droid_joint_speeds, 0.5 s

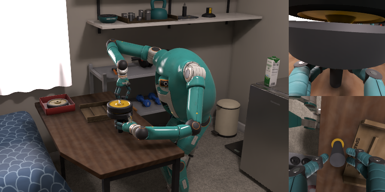R joints 108 71 -87 135 -88 75 -105, 353 -160 99, -2 0 -100, 98 21 -2, 39, tips 0 -27 144, 12 28 146, -12 29 146. L joints 36 39 -8 86 -58 70 -172, 498 133 73, 11 -99 -9, -99 -11 1, 25, tips 0 22 145, 12 -20 146, -12 -20 146. Torso joints 424. Base. Camera 1175 1773 893, -43 -84 -35, -89 45 1

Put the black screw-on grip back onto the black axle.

[-0.21, -0.10, -0.10, -0.06, -0.29, -0.11, -0.13, 0.85, 0.000, 0.015, 0.004, 0.000, -0.020, 0.003, 0.000, -0.020, 0.003, 0.00, 0.00, 0.00, 0.00, 0.00, 0.00, 0.00, 0.92, 0.000, 0.000, 0.000, 0.000, 0.000, 0.000, 0.000, 0.000, 0.000, 0.000, 0.000, 0.000, 0.000]
